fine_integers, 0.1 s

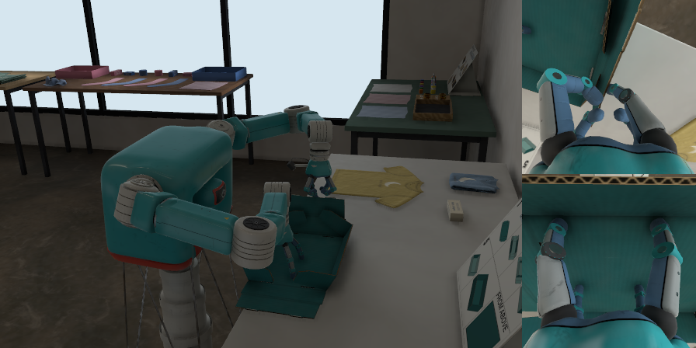R 337 -37 12, 0 0 -100, 71 70 0, 126, tips 0 -73 123, 73 0 123, 0 73 122, -74 0 122. L 399 219 111, -1 -13 -99, -90 44 -5, 7, tips 0 1 124, 19 0 91, 0 -19 91, -19 0 91. Base. Camera 689 -1294 781, -28 89 -35, 96 28 -4
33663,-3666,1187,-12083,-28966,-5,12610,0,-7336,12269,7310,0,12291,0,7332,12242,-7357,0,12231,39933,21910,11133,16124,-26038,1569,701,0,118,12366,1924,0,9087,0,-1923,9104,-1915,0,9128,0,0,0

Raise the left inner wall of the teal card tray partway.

33706,-3772,-20,-12115,-28963,-3,11871,0,-6665,12494,6812,0,12491,0,7026,12360,-6845,0,12402,40012,19656,11802,16282,-26298,1053,448,0,-175,12252,1936,0,9095,0,-1927,9094,-1901,0,9195,5,0,1
